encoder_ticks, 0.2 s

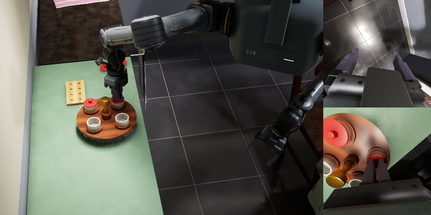R joints 108 15 113 123 58 1 54, 206 -558 965, 0 0 -100, -99 15 0, 12. L joints -52 5 -25 127 -1 -55 11, 162 32 789, 26 -38 -88, -15 -92 35, 94. Torso joints 469. Base. Camera 1464 87 2193, -69 -25 -68, -34 94 0
3282,2217,3329,3446,2706,2058,2665,12,1460,2099,1762,3492,2041,1422,2171,94,469,0,0,2048

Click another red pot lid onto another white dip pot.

3280,2215,3333,3447,2705,2056,2668,0,1459,2100,1763,3495,2040,1419,2172,94,468,0,0,2048
